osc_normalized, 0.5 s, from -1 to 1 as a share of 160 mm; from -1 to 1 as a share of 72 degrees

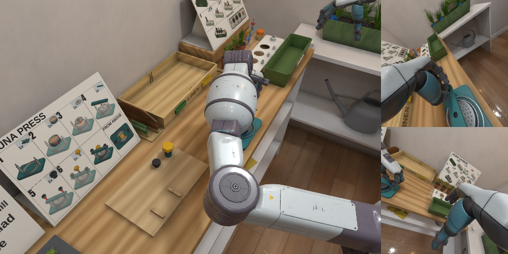R 588 -337 1226, 0 0 -100, 100 0 0, 119, tips 21 -14 152, 30 130 154, 6 130 155. L 735 -14 1013, 0 0 -100, -17 99 0, 19, tips 21 -39 153, 34 -79 154, 8 -77 154. Camera 316 822 1756, 47 -54 -70, -76 -65 0

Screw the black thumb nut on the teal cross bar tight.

[0.000, 0.000, 0.000, 0.000, 0.000, 0.000, -1.00, 0.000, 0.000, 0.000, 0.000, 0.000, 0.000, 0.000, 0.000, 0.000, 0.014, -0.003, -0.001, -0.004, -0.001, -0.422, 0.94, 0.000, 0.000, 0.000, 0.000, 0.000, 0.000, 0.000, 0.000, 0.000]
